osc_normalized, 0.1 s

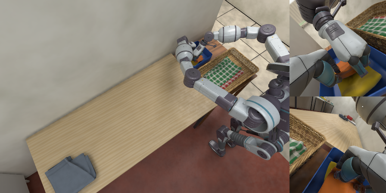R 801 -42 15, 0 0 -100, 0 100 0, 0, tips 21 47 154, 28 67 155, 9 66 156. L 895 -46 19, 1 0 -100, 1 100 0, 0, tips 22 -46 154, 28 -66 155, 3 -61 154. Base. Camera 144 966 1500, 37 -22 -90, -57 -82 -4

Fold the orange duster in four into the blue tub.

[0.001, 0.005, -0.006, 0.000, 0.000, 0.000, 1.00, 0.000, 0.000, 0.000, 0.000, 0.000, 0.000, 0.000, 0.000, 0.000, 0.000, 0.007, -0.006, 0.000, 0.000, 0.000, 1.00, 0.000, 0.000, 0.000, 0.000, 0.000, 0.000, 0.000, 0.000, 0.000, 0.000, 0.000, 0.000]
